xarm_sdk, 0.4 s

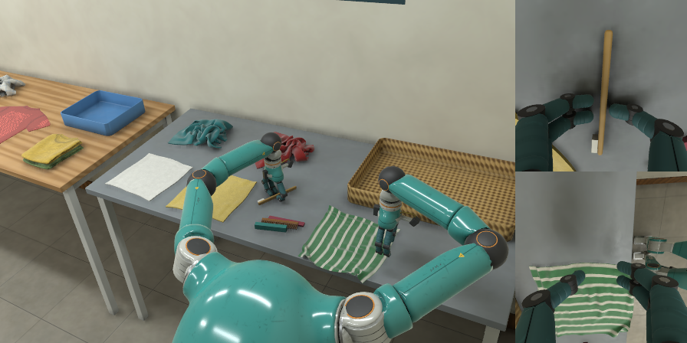R 484 -159 92, 1 0 -100, -100 0 -1, 45, tips 0 -32 146, 12 30 147, -12 30 147. L 657 316 1, 0 1 -100, -48 -88 -1, 19, tips 0 19 130, 12 -17 131, -12 -17 131. Base. Camera -627 -489 1153, 68 47 -56, 50 -86 -10
right.set_servo_cartesian([483.8, -159.2, 92.3, -179.7, 0.3, -89.7])
right.set_gripper_position(302)
right.move_thumb(0.0, -31.7, 145.7)
right.move_index(11.5, 30.4, 146.6)
right.move_middle(-11.5, 30.1, 146.9)
left.set_servo_cartesian([657.4, 316.3, 0.6, -179.6, -0.1, -28.6])
left.set_gripper_position(126)
left.move_thumb(0.0, 18.6, 129.8)
left.move_index(11.5, -17.4, 131.1)
left.move_middle(-11.5, -16.9, 130.9)
base.move(0.0, 0.0, 0.0)

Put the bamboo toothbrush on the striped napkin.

right.move_thumb(0.0, -31.9, 145.7)
right.move_index(11.5, 30.6, 146.6)
right.move_middle(-11.5, 29.5, 146.9)
left.set_servo_cartesian([657.3, 316.3, 0.7, -179.6, -0.1, -28.5])
left.set_gripper_position(28)
left.move_thumb(0.0, 12.8, 129.8)
left.move_index(11.5, -7.4, 131.1)
left.move_middle(-11.5, -8.6, 130.9)
